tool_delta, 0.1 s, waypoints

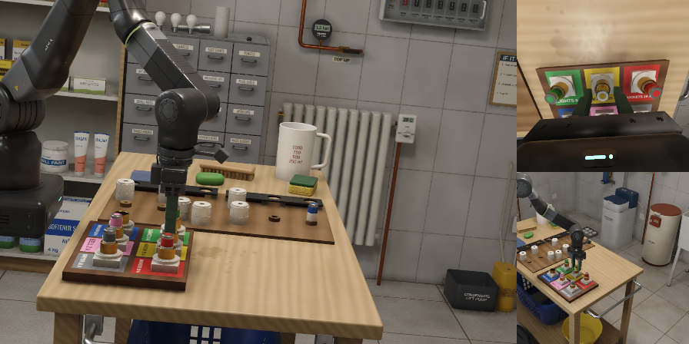R -116 517 1591, 0 100 0, 5 0 -100, 40. Base. Camera 1447, 3 24 97, 99 -10 0

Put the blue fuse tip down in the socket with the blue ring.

R506494480500500499500 B500500500
